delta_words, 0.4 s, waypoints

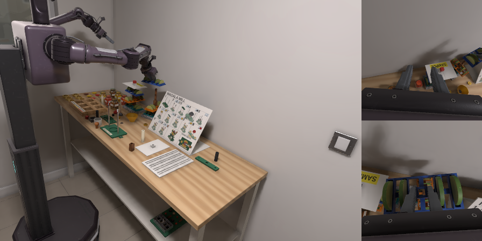R -158 410 1623, 31 79 53, 87 0 -50, 22. L -514 196 1832, 70 62 35, 45 0 -89, 37. Base. Camera 721, 4 40 92, 99 -10 0

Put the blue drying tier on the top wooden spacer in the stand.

R right 20 up 2 away 17 tipaway 0 close 6 L right 0 B500500500
